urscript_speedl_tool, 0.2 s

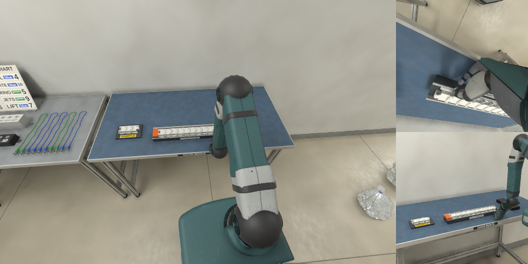R 100 812 580, 9 20 98, -28 94 -17, 7, tips 15 31 125, 15 63 125, 6 44 74. Base. Camera 1712, 0 79 61, 100 0 0

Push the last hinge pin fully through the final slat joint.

speedl(in_tool([0.003, -0.043, -0.010, -0.38, 0.00, -0.28]), a=5)
rq_move(236)
set_thumb([0.000, 0.000, 0.000])
set_index([0.000, 0.000, 0.000])
set_middle([0.000, 0.000, 0.000])
set_base([0.000, 0.000, 0.00])
